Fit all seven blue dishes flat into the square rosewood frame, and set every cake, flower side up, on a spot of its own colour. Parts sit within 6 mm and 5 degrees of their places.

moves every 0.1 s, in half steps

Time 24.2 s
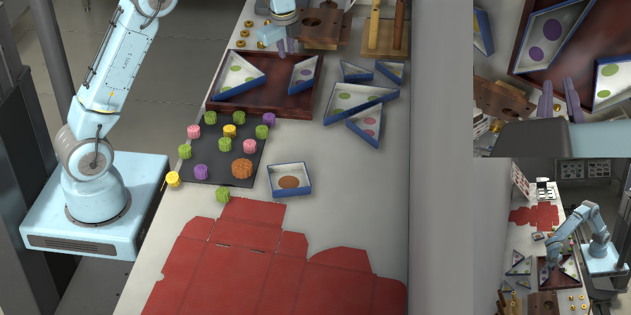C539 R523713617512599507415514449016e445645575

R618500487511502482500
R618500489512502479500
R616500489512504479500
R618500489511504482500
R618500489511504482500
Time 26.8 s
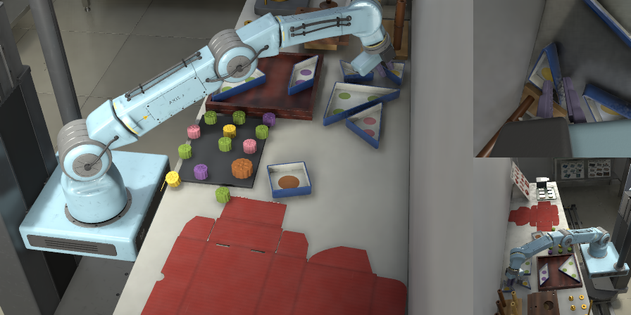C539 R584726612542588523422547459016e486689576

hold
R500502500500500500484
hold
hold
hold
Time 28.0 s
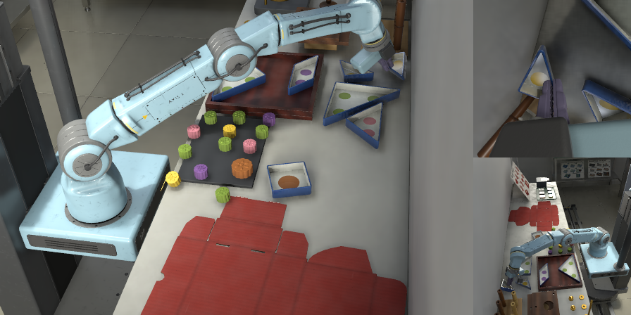C539 R583722612542588523422547459002e485687576

R467424490499496503500
R446434484497492505500
R431454481496486508500
R417470477494480508500
R410488475491476511500
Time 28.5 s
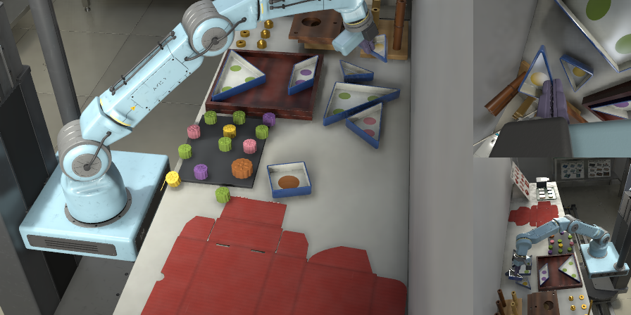C539 R567708607535591524425542449002e472666570

R400496472490474514500
R389500469490470514500
R381500465488468514500
R379500466486468515500
R381500465485468513500
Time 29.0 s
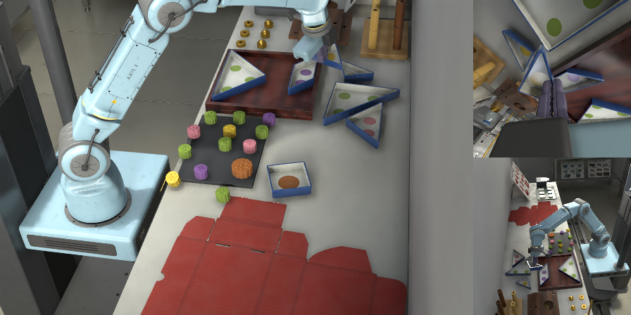C539 R537708598517596521439527426002e452646562

R381500465485468511500
R383500465485468511500
R383500463482468510500
R381500463482468510500
R385502464484468508500
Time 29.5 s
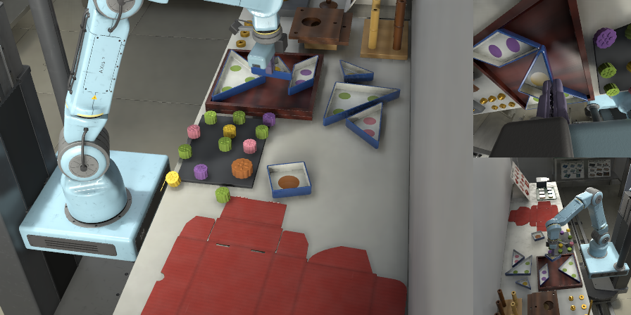C539 R504708588504599509463510408002e429634556

R399510468485470507500
R427526478487480504500
R455542485490488503500
R479536494
R493522498
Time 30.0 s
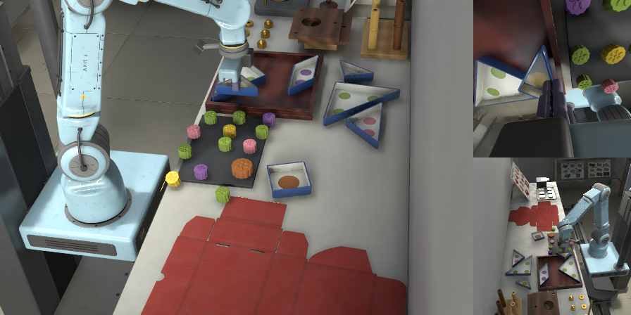C539 R486715582500600500479500402002e417631555

R500512500500498500500
hold
hold
R500500500
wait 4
R501502502
R501506502500502500500
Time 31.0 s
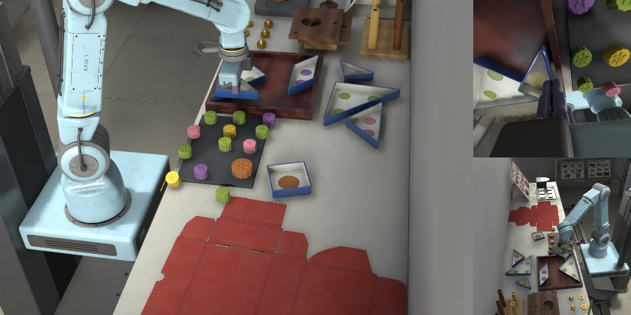C539 R486717582500600500480500402002e418631555

R500510500
R500510500
R500510500
R500512500
R500510500
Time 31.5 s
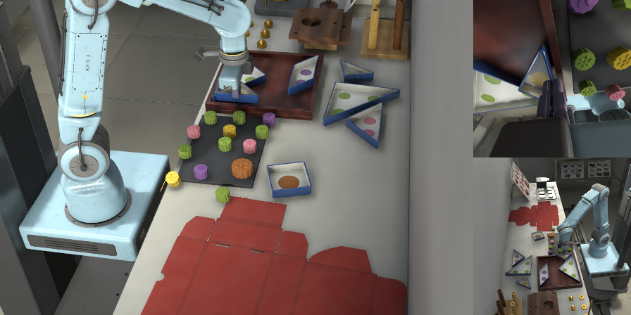C539 R486720582500600500479500402002e419632555

R496508499
R493508498
R493508498
R493510498
R496508499
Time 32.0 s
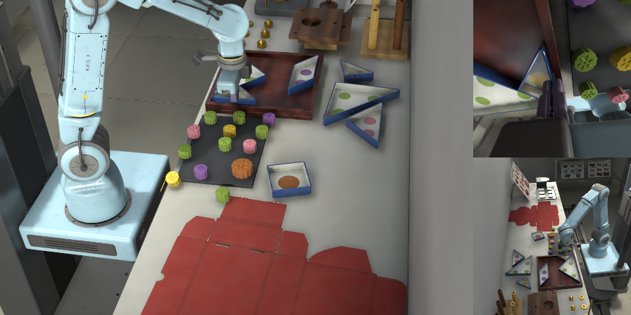C539 R484723582500600500479500402002e419632555

R500508500
R500506500
hold
hold
R500500500
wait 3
R500500500500500500510
hold
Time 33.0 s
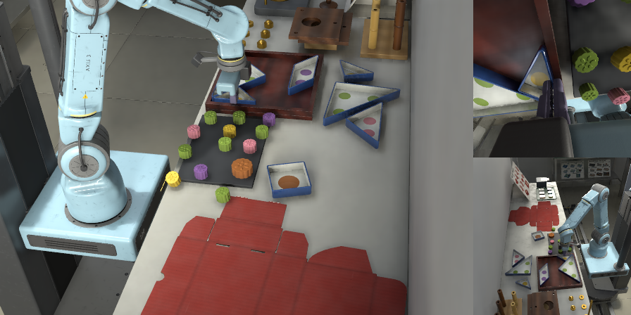C539 R484723582500600500479500402007e419632555

hold
hold
hold
hold
R501492502
R501480502500500500497
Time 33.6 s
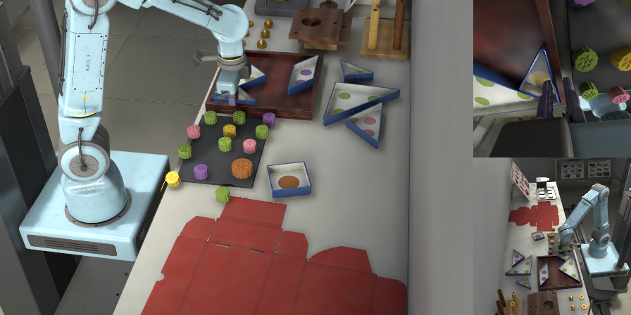C539 R484722582500600500479500402016e419632555

R503460495500498500500
R509450482500496500500
R519462456500494500500
R530484431500490500500
R538496410500486500500
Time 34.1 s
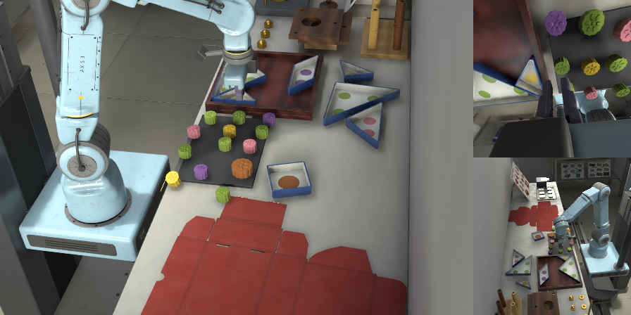C539 R490713570500600500485500401013e416631553

R541500400500484500500
R542500398500484500500
R542500396498484501500
R543502400498484501500
R543502400500484500500
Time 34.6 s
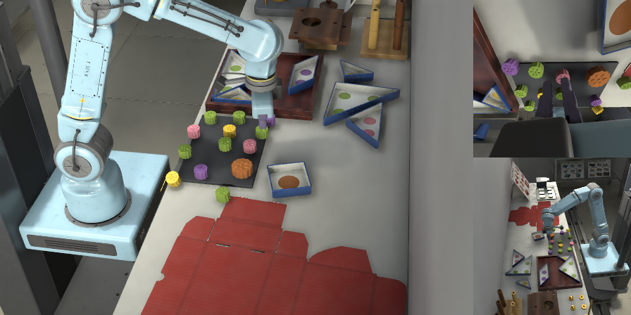C539 R502714542499600500501500400013e425633547

R540502403499486498500
R536504410499488498500
R527518434500490500500
R518532458500494500500
R508530480
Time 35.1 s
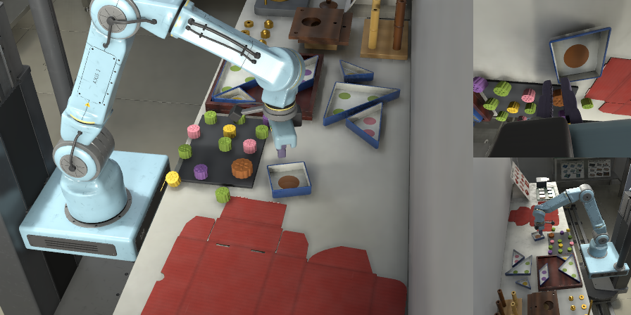C539 R509718524499600500510500401013e435637540

R503520495
R500510500
R500506500
hold
hold
hold
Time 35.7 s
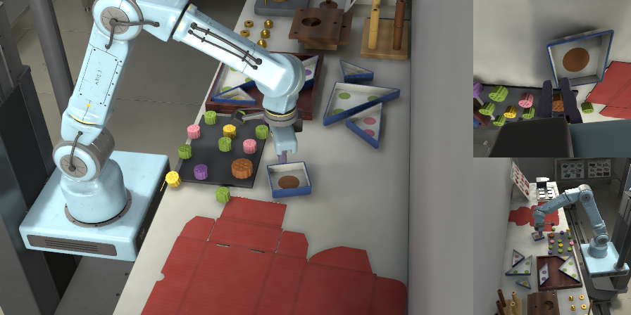C539 R510720524500600500510500401013e437638540

R504508501
R509518501500498500500
R509528501
R507532502
R504526501
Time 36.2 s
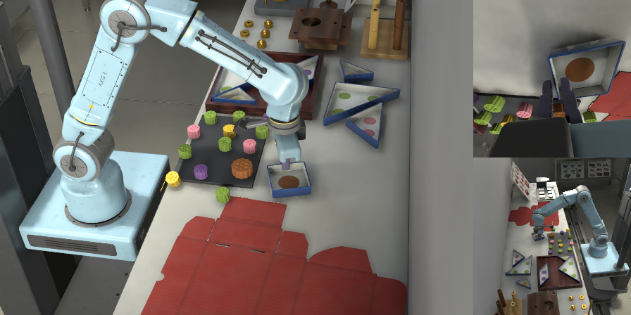C539 R511727524500600500511500401013e440639539

R502518499
R500508500
hold
hold
R500500500498500501487
hold
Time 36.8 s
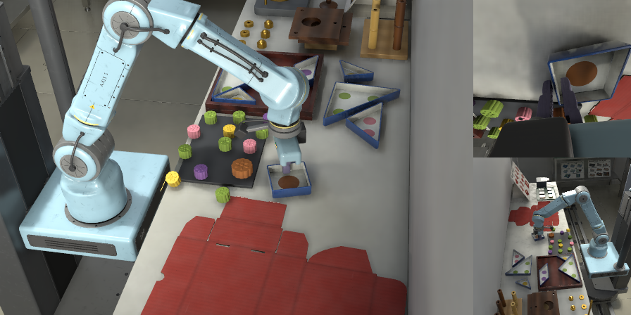C539 R512728524500600500511500401013e441640539

hold
hold
hold
hold
hold
hold
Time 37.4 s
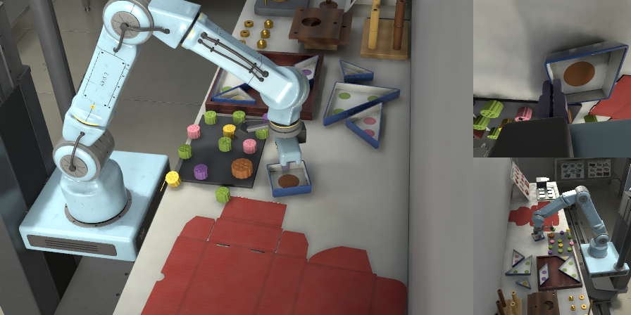C539 R512728524499600499511499401002e441640539

R500488500
R500472500
R499446504500502500500
R500428513500506500500
R500432538500516500500
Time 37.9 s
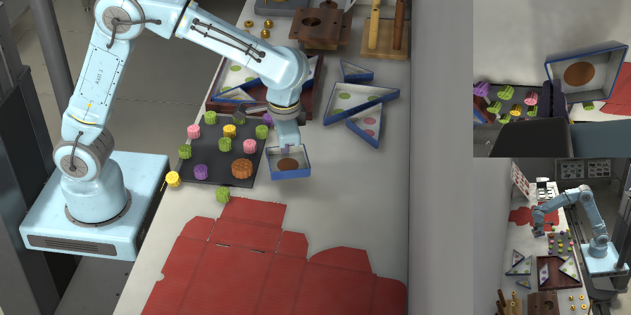C539 R511716526500600499507499400002e437638540

R502448565500528500500
R502472590500538500500
R501490605500544500500
R501500611500546500500
R502500615502548499500
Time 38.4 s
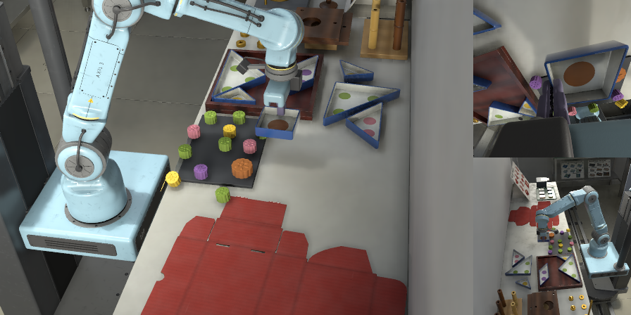C539 R511711553500600499468499405002e434636549

R501500611502548499500
R501500611500548500500
R501500611500546500500
R501500611503548501500
R501502605503546501500
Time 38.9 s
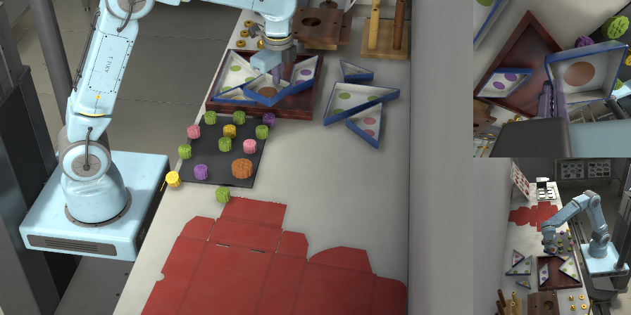C539 R511711584500600500429500429002e436638560

R502504596500540500500
R500520571500530500500
R500532544500520500500
R501530521500510500500
R500520506
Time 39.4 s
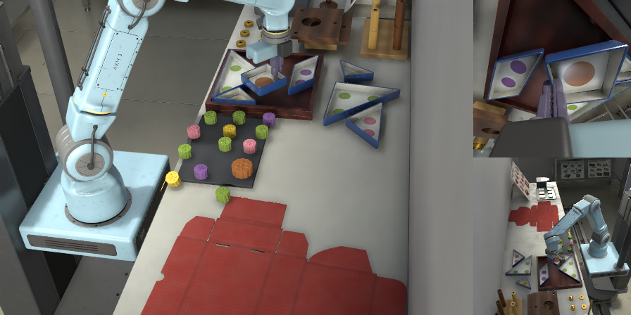C539 R511717598500600500416500445002e440641568

R500510500
R500506500
hold
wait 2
R500500500
R500506500502502499500
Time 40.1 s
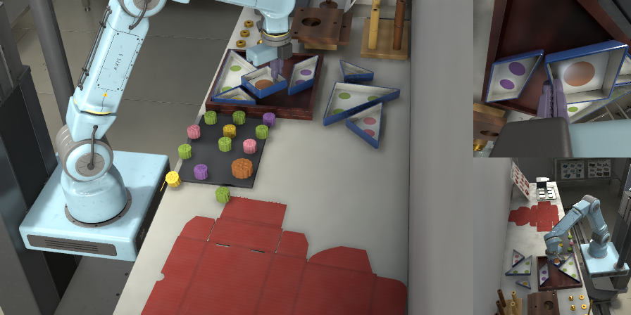C539 R511718598500600500416500445002e441641568

R500510500
R500510500
R500510500
R500512500
R498512501
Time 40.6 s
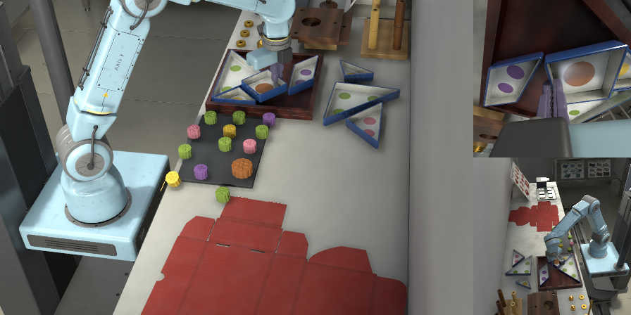C539 R511721598500600501416501446002e441641568

R498510501
R498508501
R496510499
R494510500
R496510501
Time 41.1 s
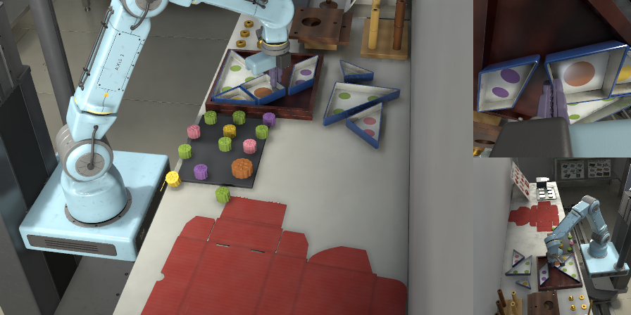C539 R510724598500600501416501446002e442642568

R498510501
R500508500
hold
hold
R500500500500500500500
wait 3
R500500500500500500510
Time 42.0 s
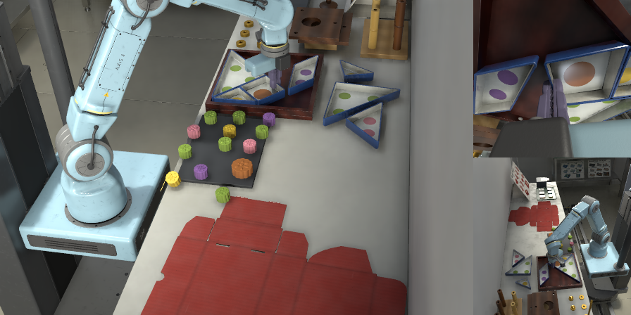C539 R510725598500600501416500446003e442642569

hold
hold
hold
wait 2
R502488499
R504472501502500499497
